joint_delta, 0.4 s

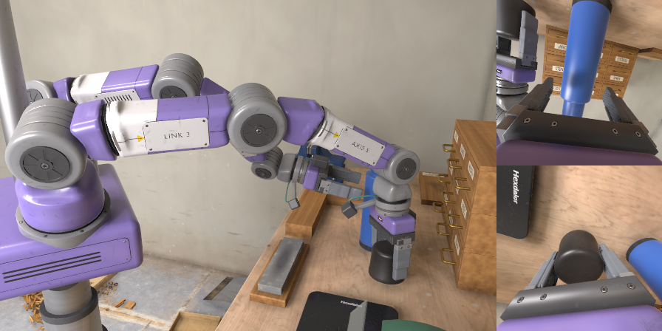R joints 13 74 -6 40 -16 58 5, 631 -318 52, 7 -1 -100, 23 97 0, 73. L joints -44 88 -46 79 -13 -54 37, 667 -152 159, 77 -60 -20, 62 79 0, 94. Torso joints 356. Camera 57 -859 530, 39 86 -33, 91 -42 -1

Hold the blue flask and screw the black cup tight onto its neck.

R490390552597453539233490 L561571514290491619516500
